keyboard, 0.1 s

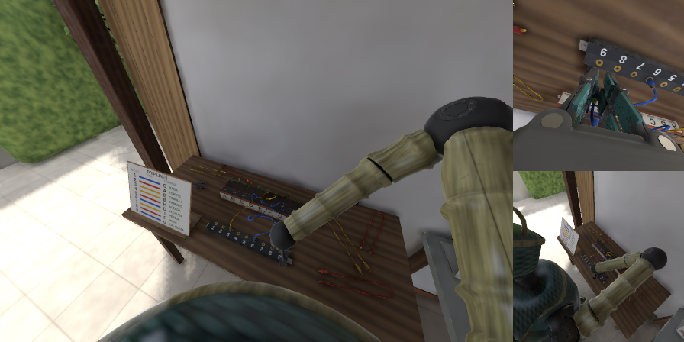R 111 734 342, 11 94 31, -93 -1 37, 12. Base. Head 23 42. Camera 862, 0 67 75, 100 0 0

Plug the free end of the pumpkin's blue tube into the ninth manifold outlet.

> f3 e1 x12
